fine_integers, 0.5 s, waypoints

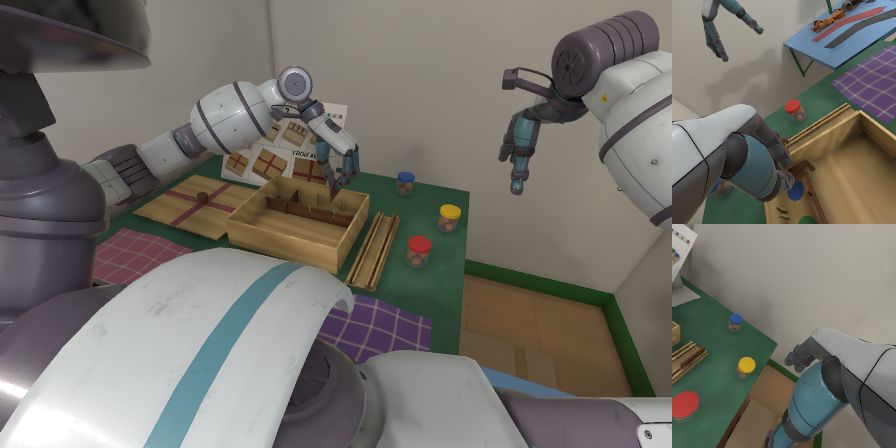R 689 -440 1081, -1 0 -100, 100 0 -1, 119, tips 21 -14 152, 30 130 154, 6 130 155. L 749 -56 951, 0 -1 -100, 7 100 -1, 0, tips 22 -49 153, 31 -68 154, 6 -69 154. Base. Camera 28 -269 1376, 77 23 -60, 29 -96 1
68944,-43970,108052,-22151,-22149,73,11900,2127,-1358,15191,2995,12957,15361,573,13025,15452,74902,-5560,95131,-1137,-31363,118,0,2197,-4865,15254,3085,-6790,15395,648,-6854,15425,0,0,0

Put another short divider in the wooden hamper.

68941,-43978,108037,-22219,-22220,-9,11900,2124,-1353,15192,2996,12954,15362,572,13023,15453,78154,2242,92943,-1000,-31313,39,0,2454,-7322,14225,2946,-5229,14716,679,-6029,15045,-69,-5,0
